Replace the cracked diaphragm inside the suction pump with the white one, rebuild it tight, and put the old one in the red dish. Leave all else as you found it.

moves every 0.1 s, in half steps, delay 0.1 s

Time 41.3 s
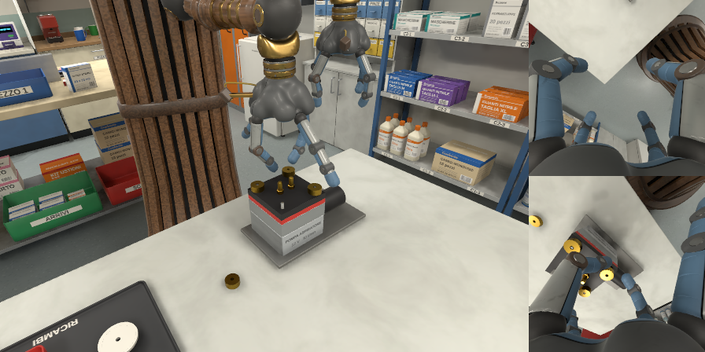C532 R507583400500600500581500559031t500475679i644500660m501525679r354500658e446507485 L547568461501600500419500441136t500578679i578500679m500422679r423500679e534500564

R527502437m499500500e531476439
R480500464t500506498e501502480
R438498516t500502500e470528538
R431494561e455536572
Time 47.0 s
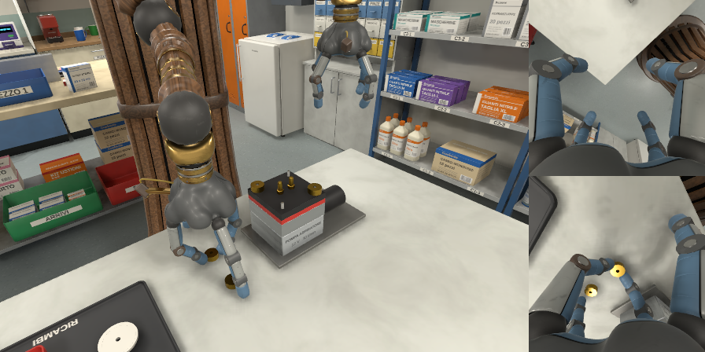C532 R468614365500600500581500559021t500480678i616500676m500521678r384500677e434519460 L547568461500600500419500442136t500578679i578500679m500422679r423500679e534500564

Rt500505498m500493497
R497498500t500500499m500499500
R497496500t500499500m500501500
R499496501t500499500m500502500
Rt500498500m500502500
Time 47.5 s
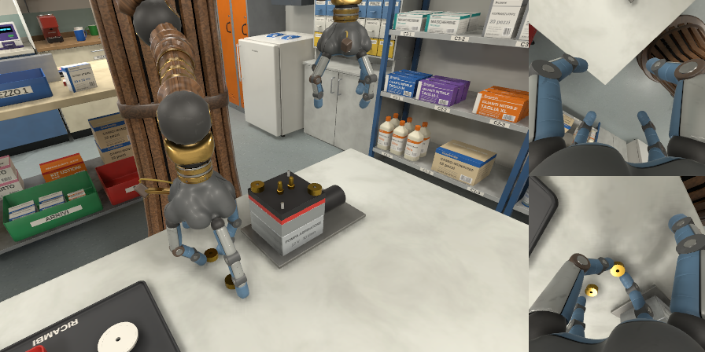C532 R467614365500600500581500559024t500478679i616500676m500522679r384500677e434519460 L547569461500600500419500442136t500578679i578500679m500422679r423500679e534500564

R499494501m500502499
R497484503i502500499r498500499
R497474503t500498500i514500493m500501500r485500492
R499474501i521500489r480500488
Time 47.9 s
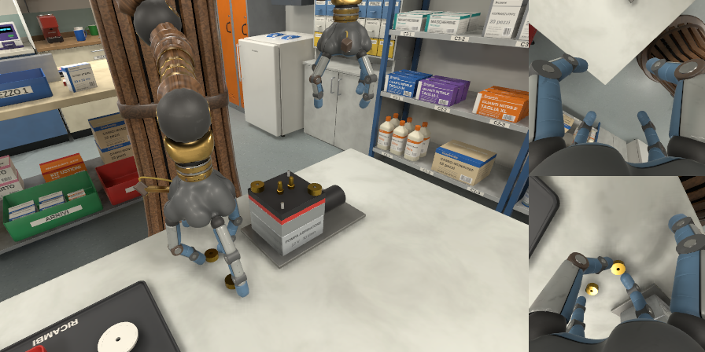C532 R467613365500600500581500559028t500477679i616500676m500524678r384500677e434519461 L547568461500600500419500442136t500578679i578500679m500422679r423500679e534500564

R501472501i517500490r480500488
R510462505i515500489m500501500r484500489e518486508
R521448508i509500492r489500492
R531430510i511500490
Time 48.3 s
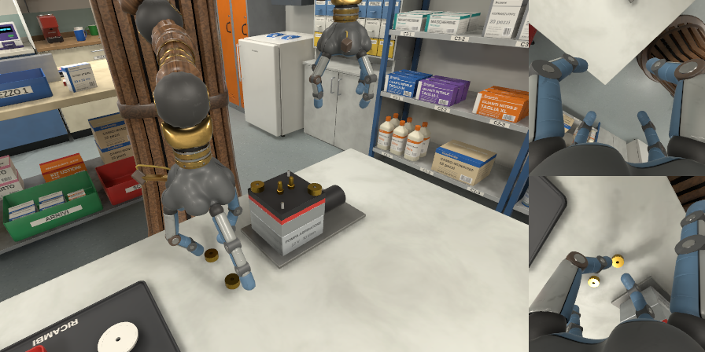C532 R468606365500600500581500559030t500475679i636500666m500525679r360500663e436518463 L547568461500600500419500442136t500578679i578500679m500422679r423500679e534500564

R534414510r498500498e534472510
R538404511i508500493e539466510
R539404513i505500496r498500498e539464507
R552418515i505500496r496500497e539462504
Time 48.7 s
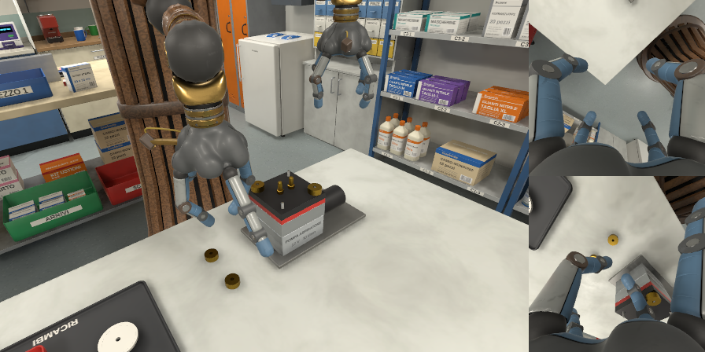C532 R476588367501600500581500559031t500475679i642500661m500525679r357500660e442513466 L547568461500600500419500442136t500578679i578500679m500422679r423500679e534500564

R569436518e541460500
R585464522r498500498e538460497
R597486525e534462493
R601496527e532462487
